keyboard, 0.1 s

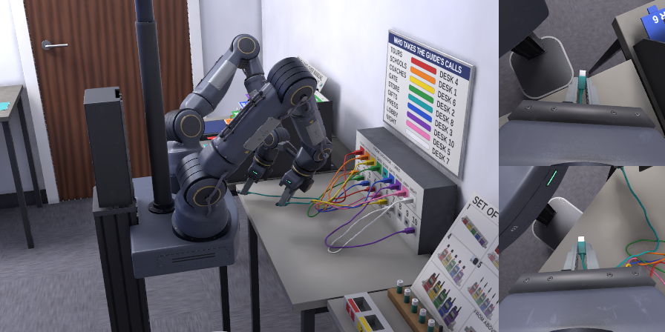R 79 817 1591, -38 88 27, 58 0 82, 14. L -42 894 1825, -47 87 14, 27 0 96, 14. Base. Camera 938, -1 40 91, 100 3 0

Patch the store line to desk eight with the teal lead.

R> a3 r11 s7 k1 e7 l1 x14 L> d5 r21 s5 q5 l1 x14
